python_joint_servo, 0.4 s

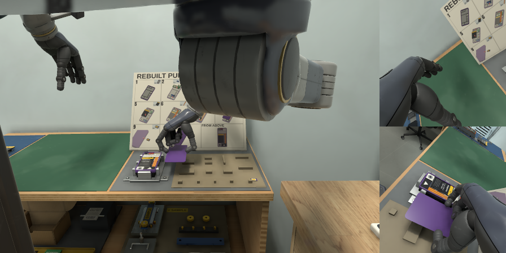R joints 32 79 -91 64 118 -74 -61, 509 -89 49, -19 0 -98, 0 100 0, 33, tips 15 14 110, 15 79 111, 7 45 65, -10 42 58, -22 42 52. L joints 52 99 -64 107 75 -91 53, 490 190 271, 0 0 -100, -100 0 0, 96, tips 15 12 123, 21 -106 124, 4 -106 125, -13 -107 122, -28 -104 102. Torso joints 581. Base. Camera -192 -174 362, 95 6 -31, 5 -100 -3
right.servo_j([0.553, 1.370, -1.589, 1.115, 2.060, -1.287, -1.067])
right.gripper.move(0.033)
right.move_thumb(0.015, 0.014, 0.110)
right.move_index(0.015, 0.079, 0.111)
right.move_middle(0.007, 0.045, 0.065)
right.move_ring(-0.010, 0.042, 0.058)
right.move_little(-0.022, 0.042, 0.052)
left.servo_j([0.914, 1.724, -1.119, 1.865, 1.318, -1.583, 0.932])
left.gripper.move(0.096)
left.move_thumb(0.015, 0.012, 0.123)
left.move_index(0.021, -0.106, 0.124)
left.move_middle(0.004, -0.106, 0.125)
left.move_ring(-0.013, -0.107, 0.122)
left.move_little(-0.028, -0.104, 0.102)
torso.move(0.581)
base.move(0.000, 0.000, 0.000)

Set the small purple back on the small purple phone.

right.servo_j([0.407, 1.364, -1.603, 1.133, 2.027, -1.174, -0.936])
right.gripper.move(0.017)
right.move_thumb(0.016, 0.017, 0.110)
right.move_index(0.016, 0.077, 0.112)
right.move_ring(-0.011, 0.042, 0.058)
right.move_little(-0.021, 0.042, 0.052)
left.servo_j([0.914, 1.724, -1.119, 1.866, 1.318, -1.584, 0.933])
